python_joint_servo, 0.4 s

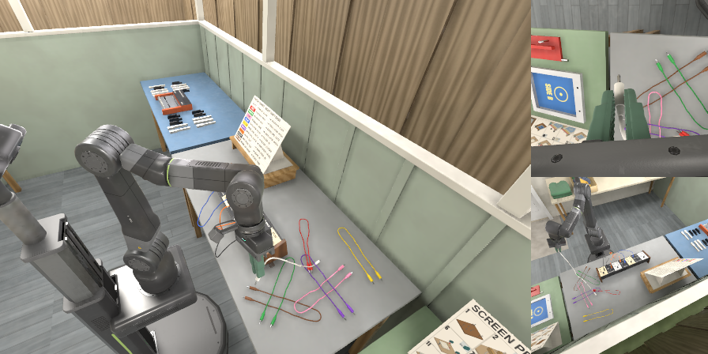R joints 36 9 80 -17 81 -40, 325 -349 399, -2 -34 -94, -11 93 -34, 10. Torso joints 461. Base. Camera 164 -660 1012, 37 66 -65, 88 -47 2
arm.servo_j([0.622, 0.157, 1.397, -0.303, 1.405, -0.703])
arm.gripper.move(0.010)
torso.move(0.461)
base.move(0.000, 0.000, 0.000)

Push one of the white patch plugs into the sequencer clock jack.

arm.servo_j([0.585, 0.118, 1.299, -0.394, 1.283, -0.890])
arm.gripper.move(0.000)
